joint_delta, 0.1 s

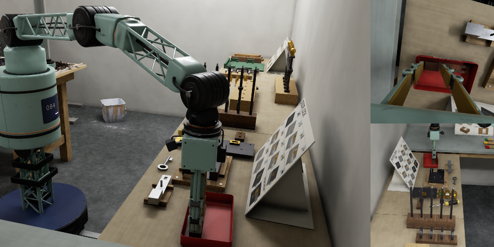R joints 33 79 28 0 72 -38, 962 -602 818, 0 0 -100, -8 100 0, 62. Torso joints 150. Base. Camera 1087 -1349 1362, -20 91 -35, 97 23 4

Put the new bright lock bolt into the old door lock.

R500455569500478500500 B500500500
